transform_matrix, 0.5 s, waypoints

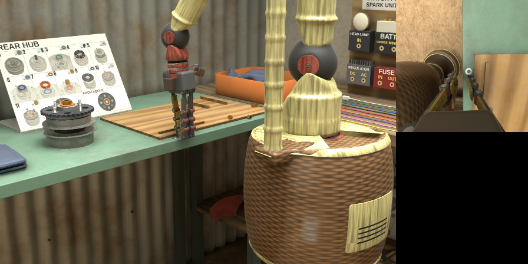R 341 209 862, -8 -2 -100, 99 14 -8, 24. Base. Camera -975 1071 1306, 79 -55 -27, -57 -82 -1
matrix: -0.144 0.986 -0.081 0.341 0.990 0.142 -0.021 0.209 -0.009 -0.083 -0.997 0.862; gripper: 0.024
base: 0.000 0.000 0.000

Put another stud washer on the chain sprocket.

matrix: -0.146 0.986 -0.085 0.332 0.989 0.145 -0.016 0.268 -0.003 -0.086 -0.996 0.861
